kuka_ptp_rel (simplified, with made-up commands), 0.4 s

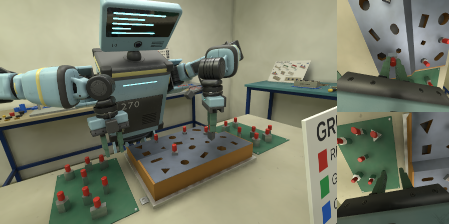R joints 131 49 -102 121 -81 84 -114, 424 -202 112, 0 1 -100, -9 100 1, 34. L joints 137 29 -110 97 -72 80 -53, 509 134 135, -1 1 -100, -90 43 1, 15. Torso joints 416. Base. Camera 945 -258 378, -85 43 -29, 47 88 -7

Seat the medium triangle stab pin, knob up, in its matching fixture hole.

R: PTP_REL {A1 -0.50, A2 10.67, A3 -1.03, A4 4.87, A5 -2.48, A6 0.88, A7 -11.66}
L: PTP_REL {A1 -2.32, A2 -15.39, A3 1.53, A4 -13.67, A5 2.56, A6 -0.04, A7 4.86}
L: GRIP(11.1)
